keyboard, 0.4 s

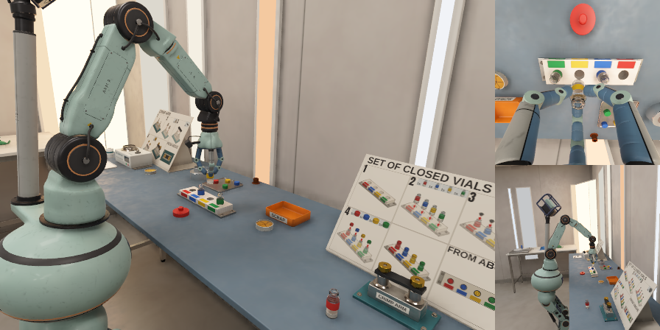R -130 354 1130, 0 100 -1, -22 1 97, 21, tips 0 -17 146, 17 9 145, -16 9 146. Base. Camera 491, 0 28 96, 100 -2 0

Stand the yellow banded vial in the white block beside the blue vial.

> a1 f11 w3 x15
